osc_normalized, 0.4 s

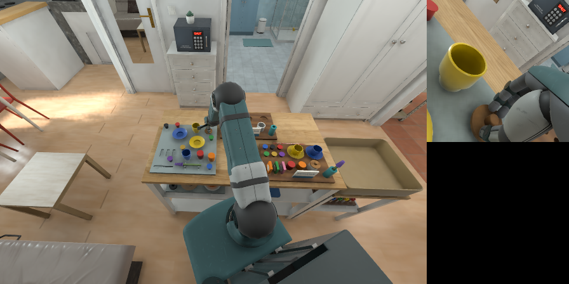R 681 -116 841, 2 0 -100, 98 -21 2, 23, tips 15 28 124, 21 66 125, 4 66 125. Base. Head -24 53. Camera 8 143 1644, 55 -24 -80, -40 -91 0

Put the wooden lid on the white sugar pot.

[0.000, 0.000, 0.000, 0.000, 0.000, 0.000, 0.73, 0.000, 0.026, 0.005, 0.000, -0.029, -0.001, 0.000, -0.026, 0.001, 0.000, 0.000, 0.000, 0.000, 0.000]
